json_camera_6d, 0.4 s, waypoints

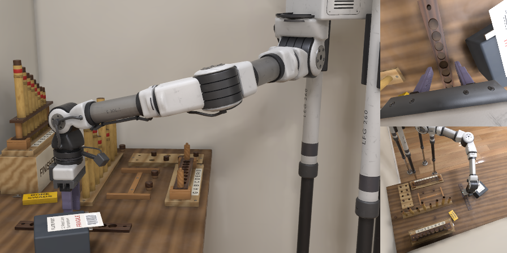R -281 198 1325, 0 97 24, -6 24 -97, 54. Base. Camera 1308, -1 -97 -24
{"arm": {"position": [-0.281, 0.198, 1.325], "rotation": [0.998, 0.011, -0.064, -0.065, 0.241, -0.968], "gripper": 0.054}, "base": [0.000, 0.000, 0.000]}

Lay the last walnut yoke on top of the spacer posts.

{"arm": {"position": [-0.280, 0.232, 1.336], "rotation": [0.998, 0.011, -0.063, -0.064, 0.241, -0.968], "gripper": 0.054}, "base": [0.000, 0.000, 0.000]}
